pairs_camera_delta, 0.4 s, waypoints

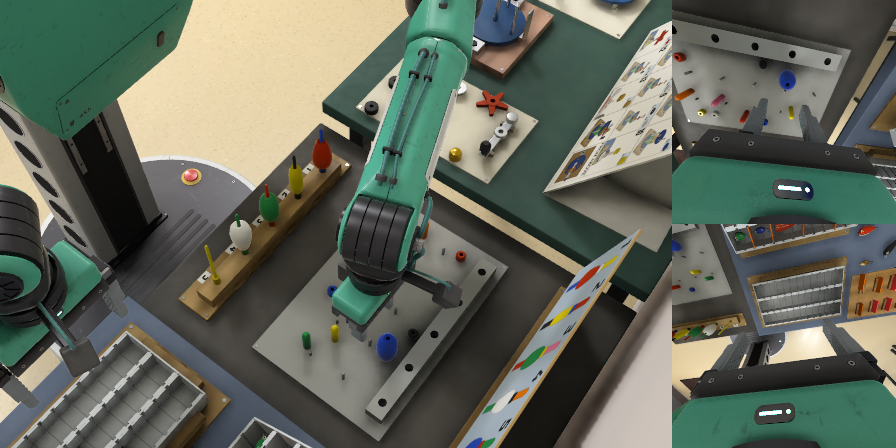R -262 124 791, 1 52 85, -61 68 -41, 110. L 47 120 1038, 1 52 85, -61 68 -41, 48. Base. Camera 1797, -2 -53 -85

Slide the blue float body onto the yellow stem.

R: position x=+0 y=+0 z=+0 rotation rx=-0.1 ry=+0.0 rz=+0.0 | L: position x=+22 y=+19 z=-2 rotation rx=-0.3 ry=+0.3 rz=-0.2 | base forward=+0 left=+0 turn_left=+0.0
